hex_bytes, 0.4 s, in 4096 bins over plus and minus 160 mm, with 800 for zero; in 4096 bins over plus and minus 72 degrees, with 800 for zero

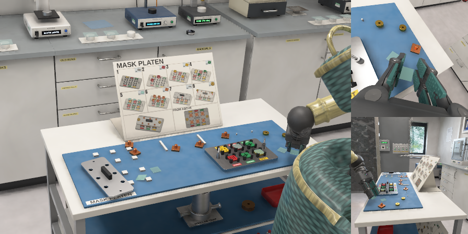R 489 903 1568, 19 77 61, 95 0 -31, 29. Camera 963, 3 46 89, 100 -6 0

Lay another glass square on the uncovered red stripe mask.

7324945E790E7FF6C9D1F
